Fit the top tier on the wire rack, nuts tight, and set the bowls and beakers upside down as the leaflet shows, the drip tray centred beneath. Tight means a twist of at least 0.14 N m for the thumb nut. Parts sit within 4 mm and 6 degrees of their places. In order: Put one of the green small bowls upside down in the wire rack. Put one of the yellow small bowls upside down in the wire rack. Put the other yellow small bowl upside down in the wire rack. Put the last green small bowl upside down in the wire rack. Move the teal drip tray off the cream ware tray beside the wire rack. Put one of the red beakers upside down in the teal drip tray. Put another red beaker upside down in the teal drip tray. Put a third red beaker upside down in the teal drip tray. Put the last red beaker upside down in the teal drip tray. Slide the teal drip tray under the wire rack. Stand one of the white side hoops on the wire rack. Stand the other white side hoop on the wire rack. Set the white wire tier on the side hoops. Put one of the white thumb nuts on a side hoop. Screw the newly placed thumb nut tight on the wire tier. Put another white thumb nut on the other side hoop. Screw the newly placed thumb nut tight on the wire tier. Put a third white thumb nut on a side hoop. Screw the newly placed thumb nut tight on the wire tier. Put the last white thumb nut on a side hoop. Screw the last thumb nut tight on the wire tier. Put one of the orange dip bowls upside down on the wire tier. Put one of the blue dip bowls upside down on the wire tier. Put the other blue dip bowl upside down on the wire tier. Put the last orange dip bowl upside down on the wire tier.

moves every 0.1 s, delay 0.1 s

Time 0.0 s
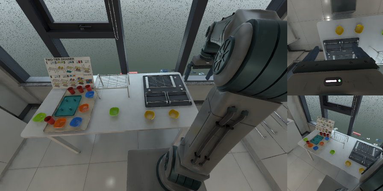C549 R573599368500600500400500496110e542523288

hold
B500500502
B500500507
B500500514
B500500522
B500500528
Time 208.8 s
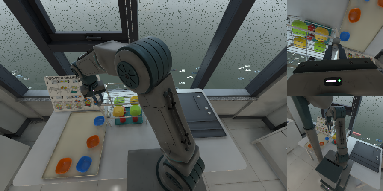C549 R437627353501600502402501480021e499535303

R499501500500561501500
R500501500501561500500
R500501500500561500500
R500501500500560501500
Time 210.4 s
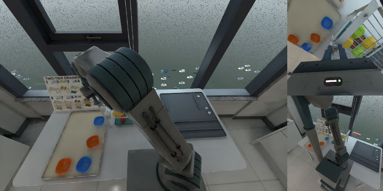C549 R437628353500600501567499575028e491536293

R500500501500480500500
R500500500500456500500
R501499500499442500500
R501500500499439499500
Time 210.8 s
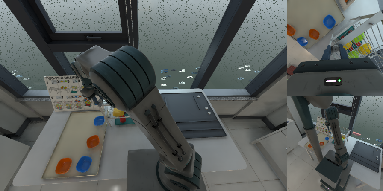C549 R437628353500600501530499595028e493535296

R500500501500439500500
R500500500500440500500
R501500500499440500500
R500500500499439500500
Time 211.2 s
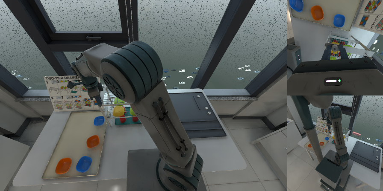C549 R437628353501600501444499583028e496535300

R500500500500439500500
R501499500500439500500
R501499500499439500500
R500500501499440500500
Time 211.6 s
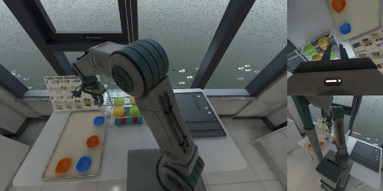C549 R437627353500600501400500497028e500535304

R500500500500440500500
R500500499500439500500e505500506
R501500500500439500500
R500500500500440499500
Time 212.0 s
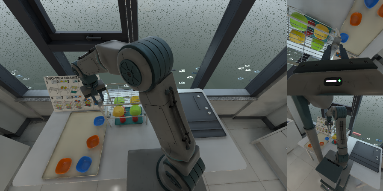C549 R437628353500600501432501427028e502535307

R501500501500440499500
R500500500500439500500
R500500500499439500500
R500500500499439500500
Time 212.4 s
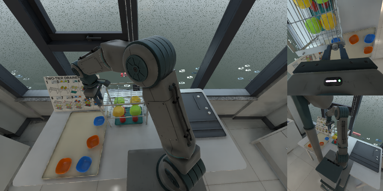C549 R437628353500600501514501401028e506536311

R500499501500439500500
R501499500500440500500
R501500500500440500500
R500500500500439500500
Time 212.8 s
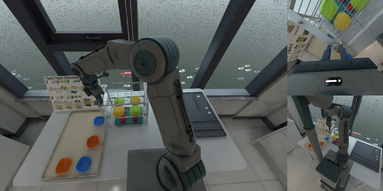C549 R437628353501600501591500459028e509537316

R500500500500439500500
R501500500499440500500
R501500500499440500500
R500499501500441501500
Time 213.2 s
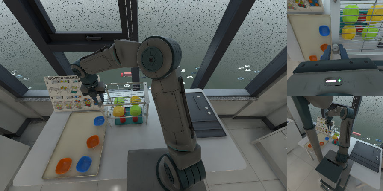C549 R437628353501600501593499536028e513540322

R500500500500459501500
R501500500500483500500
hold
hold
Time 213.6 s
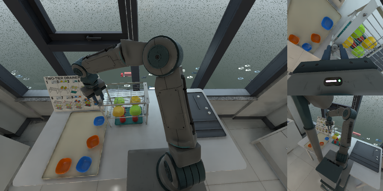C549 R437628353500600501566499575028e515541325

R500500500500501500472
hold
hold
hold
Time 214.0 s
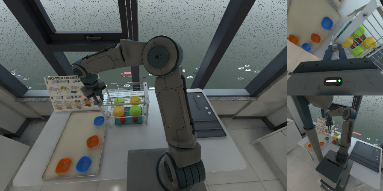C549 R437628353501600501567499575021e515541325

R500500500500509500500
R500500500500532500500
R500500499500552500500
R500500499500559500500
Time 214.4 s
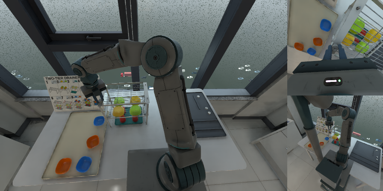C549 R437628353501600501591499541021e513539322

R499500499500560500500
R499500500500561500500
R499500500500561500500
R499501500501561501500
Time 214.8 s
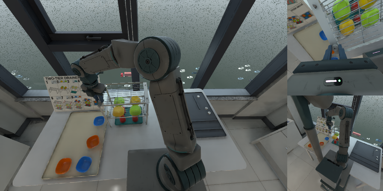C549 R437628353501600501583499445021e509537316

R499501500501560501500
R499501500500560501500
R499501500500561501500
R500501501501561500500
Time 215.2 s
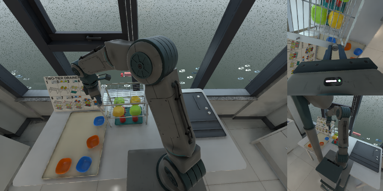C549 R437628353500600500520500402021e505536311

R500501501501561500500
R500501501500561500500
R500501501500561500500
R500501501500561500500
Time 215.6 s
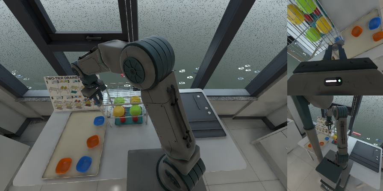C549 R437627353501600501436501423021e502535307

R500501501500560500500
R500501501500560500500
R500501501500561501500
R500501501500561501500
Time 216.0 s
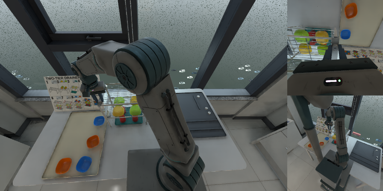C549 R437627353501600501400501502021e499535303

R500501501500561500500
R500501501500561500500
R500501501501561500500
R500501500501560500500
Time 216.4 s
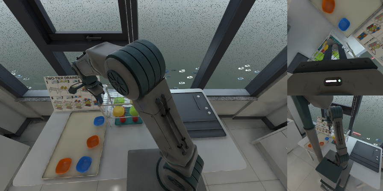C549 R437627353500600501449499586021e496535299

R500501500501560500500
R500501500501561500500
R500501500500561500500
R500501499500561500500
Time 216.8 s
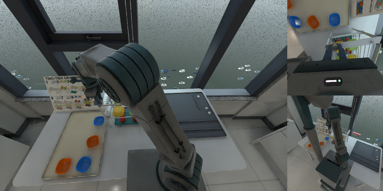C549 R437627354500600500535499594021e493535296

R500501499501552500500
R500501499501529500500
hold
hold
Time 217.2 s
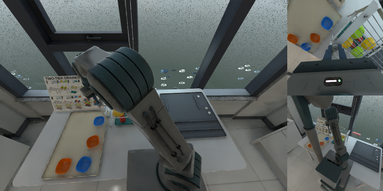C549 R437628354500600501566499575020e491536293

R500501498499507500505e487505488
R499501498500512500500e477509478
R499501498501509499500
R499500499
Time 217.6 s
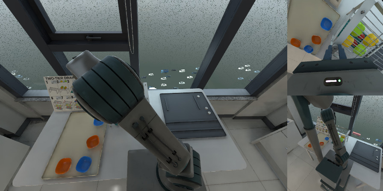C549 R437627353501600501575499566020e485538288

hold
hold
hold
hold
R500501500500509500500e479511482
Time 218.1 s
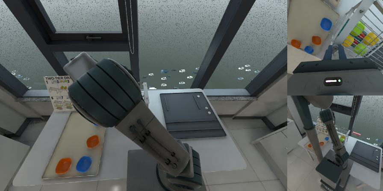C549 R437627353501600501576499565020e485538287

R500502499500519500500e460524466
R499501499501519500500e460527467
R499501499501510500500
hold
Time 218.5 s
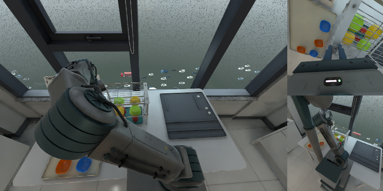C549 R437628354501600501587499549020e472546277

hold
R499501499499501500511
hold
R500501499500501500500
